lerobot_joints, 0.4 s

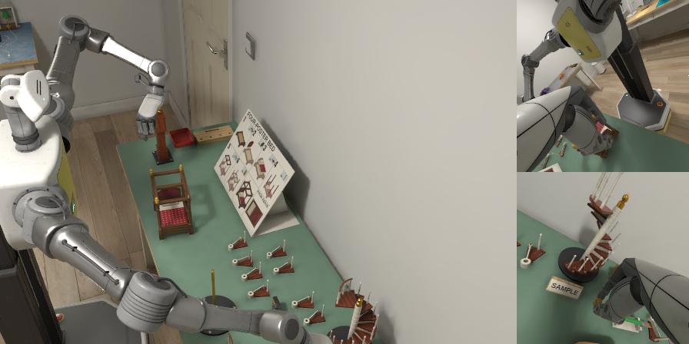R joints 73 74 -108 78 67 -20 54, 727 -570 80, 1 -1 -100, 99 -14 1, 1, tips 16 37 134, 18 61 136, 7 47 74, -11 44 66. L joints 100 100 -115 115 -41 73 74, 382 339 263, 0 0 -100, 50 87 -1, 11, tips 15 -31 134, 17 -70 135, 7 -47 80, -11 -43 71. Torso joints 692. Base. Camera 346 -1270 1376, 21 75 -63, 97 -25 3
{"right_j1.pos": 73.0, "right_j2.pos": 74.3, "right_j3.pos": -107.8, "right_j4.pos": 78.4, "right_j5.pos": 66.9, "right_j6.pos": -19.8, "right_j7.pos": 53.7, "right_grip.pos": 1, "right_thumb_x.pos": 16.3, "right_thumb_y.pos": 36.9, "right_thumb_z.pos": 134.2, "right_index_x.pos": 17.7, "right_index_y.pos": 61.3, "right_index_z.pos": 135.7, "right_middle_x.pos": 6.7, "right_middle_y.pos": 47.5, "right_middle_z.pos": 74.5, "right_ring_x.pos": -11.3, "right_ring_y.pos": 44.0, "right_ring_z.pos": 66.1, "left_j1.pos": 99.6, "left_j2.pos": 100.0, "left_j3.pos": -115.0, "left_j4.pos": 114.9, "left_j5.pos": -40.6, "left_j6.pos": 73.1, "left_j7.pos": 73.6, "left_grip.pos": 11, "left_thumb_x.pos": 15.3, "left_thumb_y.pos": -31.0, "left_thumb_z.pos": 134.1, "left_index_x.pos": 16.5, "left_index_y.pos": -70.5, "left_index_z.pos": 135.4, "left_middle_x.pos": 7.2, "left_middle_y.pos": -46.8, "left_middle_z.pos": 79.8, "left_ring_x.pos": -10.6, "left_ring_y.pos": -43.3, "left_ring_z.pos": 71.0, "t1.pos": 692.4, "forward.pos": 0.0, "left.pos": 0.0, "turn_left.pos": 0.0}

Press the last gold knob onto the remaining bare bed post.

{"right_j1.pos": 85.6, "right_j2.pos": 86.9, "right_j3.pos": -111.9, "right_j4.pos": 95.4, "right_j5.pos": 81.5, "right_j6.pos": -22.7, "right_j7.pos": 31.0, "right_grip.pos": 0, "right_thumb_x.pos": 16.3, "right_thumb_y.pos": 41.2, "right_thumb_z.pos": 133.2, "right_index_x.pos": 17.8, "right_index_y.pos": 57.2, "right_index_z.pos": 134.2, "right_middle_x.pos": 6.7, "right_middle_y.pos": 47.4, "right_middle_z.pos": 74.8, "right_ring_x.pos": -11.3, "right_ring_y.pos": 44.0, "right_ring_z.pos": 66.3, "left_j1.pos": 99.6, "left_j2.pos": 99.9, "left_j3.pos": -115.0, "left_j4.pos": 114.8, "left_j5.pos": -40.6, "left_j6.pos": 73.1, "left_j7.pos": 73.6, "left_grip.pos": 11, "left_thumb_x.pos": 15.6, "left_thumb_y.pos": -30.6, "left_thumb_z.pos": 134.1, "left_index_x.pos": 16.4, "left_index_y.pos": -70.2, "left_index_z.pos": 135.3, "left_middle_x.pos": 7.1, "left_middle_y.pos": -46.9, "left_middle_z.pos": 80.0, "left_ring_x.pos": -10.6, "left_ring_y.pos": -43.3, "left_ring_z.pos": 70.8, "t1.pos": 692.1, "forward.pos": -0.2, "left.pos": 0.1, "turn_left.pos": 0.0}
